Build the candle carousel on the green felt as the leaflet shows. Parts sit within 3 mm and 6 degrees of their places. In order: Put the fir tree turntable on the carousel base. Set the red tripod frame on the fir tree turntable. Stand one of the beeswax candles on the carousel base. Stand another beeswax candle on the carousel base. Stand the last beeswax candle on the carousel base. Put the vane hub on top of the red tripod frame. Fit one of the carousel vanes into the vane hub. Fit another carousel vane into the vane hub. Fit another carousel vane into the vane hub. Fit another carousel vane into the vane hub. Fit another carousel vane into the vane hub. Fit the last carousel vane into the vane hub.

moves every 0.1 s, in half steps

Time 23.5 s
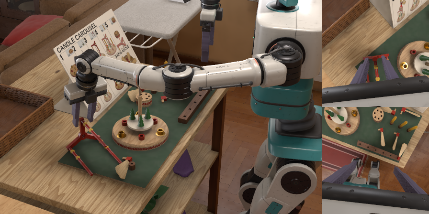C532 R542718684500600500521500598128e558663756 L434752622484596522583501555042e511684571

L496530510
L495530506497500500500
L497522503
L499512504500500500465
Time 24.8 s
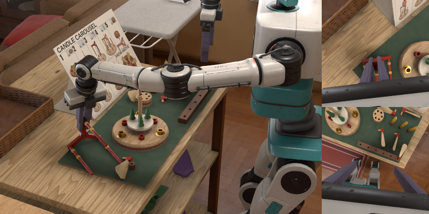C532 R540718684498600499520501598128e558663756 L433759624485597520584502555013e510687576

R449498458483494525500 L501466498506502502500
R428498443479492537500 L505446497516504503500
R411500431475490547500 L515426489529510506500
R404504425474488552500 L521410481540514508500
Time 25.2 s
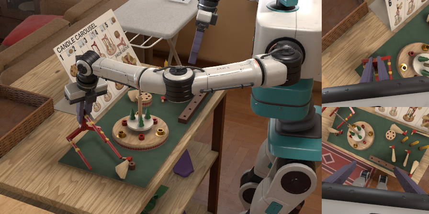C532 R525718672473595484512520597128e556666756 L434748623482593531586499552013e512684565

R404506425473488553500 L531404474547514509500
R408510429474490552500 L540402472552516510500
R420512436478492544500 L549402471552516513500
R437514448484492537500e488542490 L556402472552516513500e568516409
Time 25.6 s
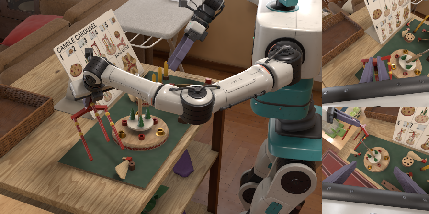C532 R506720657444576466494538592128e553677754 L443727617479574564591490540013e524686541

R456512465490496523500 L564404478554516515500e569512420
R476508482495498512500 L569404488554514515500e570516431
R490504494498500506500 L575410502552512516500
R497502497 L581418517554512517500
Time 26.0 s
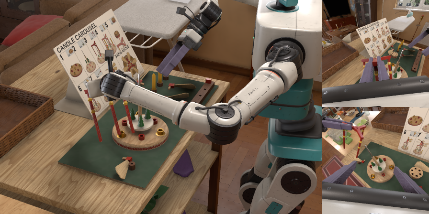C532 R499722652437567461487541590128e552681753 L457707614480542589596489527013e539689525

L585434534554512517500
L583454548554512517500
L572486557554510517500
L558514558551508518500
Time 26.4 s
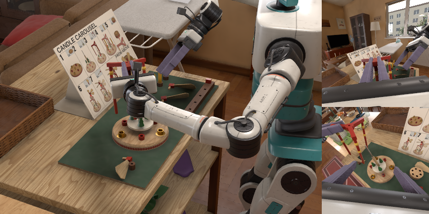C532 R499722652436567461487541590128e552681753 L475697624485502599599493515013e550695519

L542536547544506514500
L528546532533504510500
L516542519520502507500
L508534509510500504500e497528516
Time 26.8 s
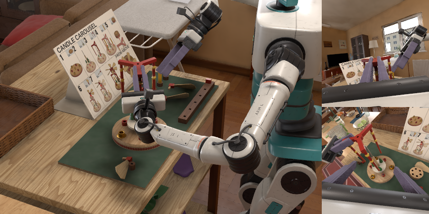C532 R499722652437567461487541590128e552681753 L482706631488475596599498512013e551711524

L503524505
R500500500 L500514503
L500508500
hold
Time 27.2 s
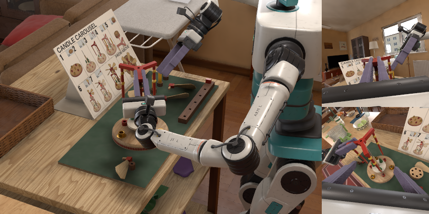C532 R499722652436567461487541590128e552681753 L482709632488474596599498512013e551712525

hold
hold
L500500503499502502500
L502502504496502502500
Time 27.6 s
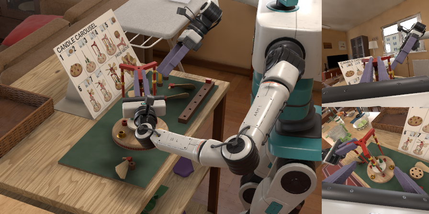C532 R499722652436567461487541590128e552681753 L482710632489475596599499511013e550712525

L502504507496502502500
L502506507496502502500
L503506505496502502500
L502508501
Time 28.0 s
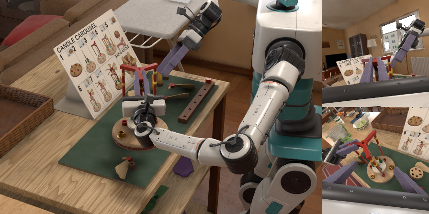C532 R499722652436567461487541590128e552681753 L483711633491478597600501510013e550712526

L500510500
L500512500
L500510500
L500510500
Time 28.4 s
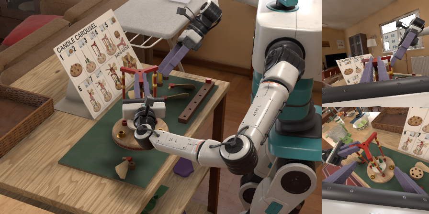C532 R499722652436567461487541590128e552681753 L483713633491478597600501510013e550713526

L500510500
L502510501
L502510501
L500512500
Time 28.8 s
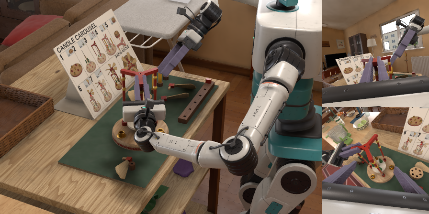C532 R499722652436567461487541590128e552681753 L483715633491478597600501510013e550714527

L498512499
L498510499
L497510500
L499510502
